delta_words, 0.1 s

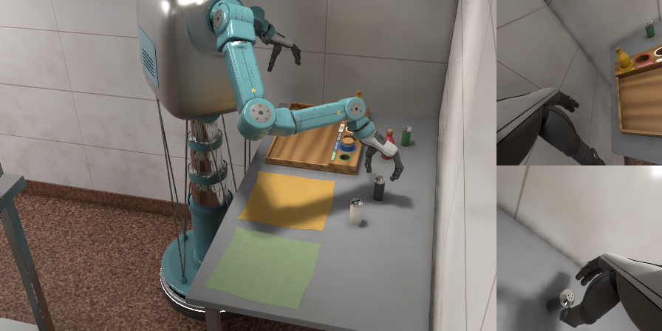R 358 1047 1470, 0 100 0, 90 0 -44, 59, tips 15 10 125, 21 84 126, 4 82 126. L 100 980 2075, 1 100 1, -91 1 -42, 96, tips 15 12 123, 21 -106 124, 4 -106 125. Base. Camera 1147, -2 57 82, 100 3 0

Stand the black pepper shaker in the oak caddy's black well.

R down 29 tipaway 0 close 4t500502500i500498500m500499500 B500500500
